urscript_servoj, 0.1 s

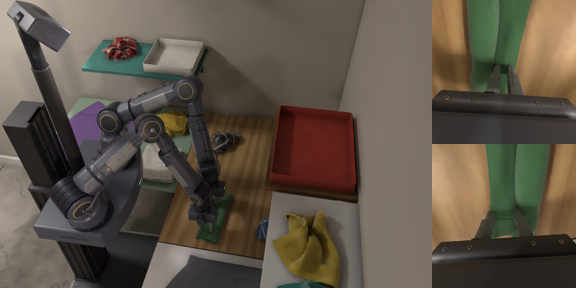R joints -52 84 -45 94 -119 -32 75, 459 -17 765, 7 0 -100, 100 -6 7, 36. L joints -2 64 6 100 -67 28 -27, 473 110 771, 10 0 -100, -99 6 -10, 12. Torso joints 569. Base. Camera 681 -927 2154, -13 70 -70, 99 16 -2
servoj([-0.9073, 1.4712, -0.7923, 1.6423, -2.0846, -0.5537, 1.3024]) # right
rq_move(172) # right
servoj([-0.0275, 1.1130, 0.1042, 1.7449, -1.1722, 0.4850, -0.4707]) # left
rq_move(227) # left
set_torso([0.569])
set_base([0.000, 0.000, 0.0000])

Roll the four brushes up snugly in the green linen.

servoj([-0.9045, 1.4748, -0.7878, 1.6421, -2.0818, -0.5505, 1.3002]) # right
rq_move(171) # right
servoj([-0.0215, 1.1153, 0.1120, 1.7330, -1.1648, 0.4916, -0.4844]) # left
